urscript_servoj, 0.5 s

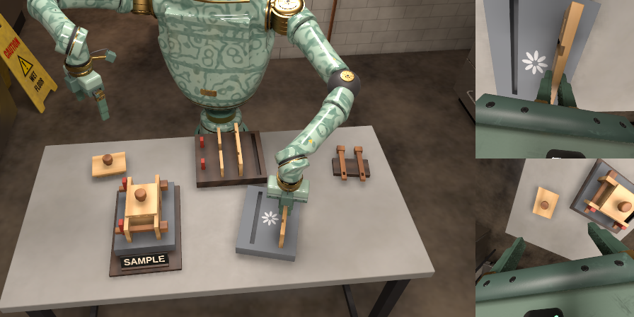R joints 120 44 -107 96 -107 109 -135, 481 -236 1169, 0 0 -100, 51 86 0, 110. L joints 77 45 -84 72 108 -95 59, 549 339 942, 2 0 -100, -6 100 0, 12. Torso joints 393. Base. Camera 1300 371 1968, -66 -15 -74, -23 97 0
servoj([2.0954, 0.7651, -1.8626, 1.6809, -1.8669, 1.9004, -2.3524]) # right
rq_move(0) # right
servoj([1.3447, 0.7858, -1.4610, 1.2578, 1.8861, -1.6581, 1.0350]) # left
rq_move(228) # left
set_torso([0.393])
set_base([0.000, 0.000, 0.0000])

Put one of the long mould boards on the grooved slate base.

servoj([1.3447, 0.7717, -1.4618, 1.2318, 1.8955, -1.6678, 1.0273]) # left
rq_move(254) # left
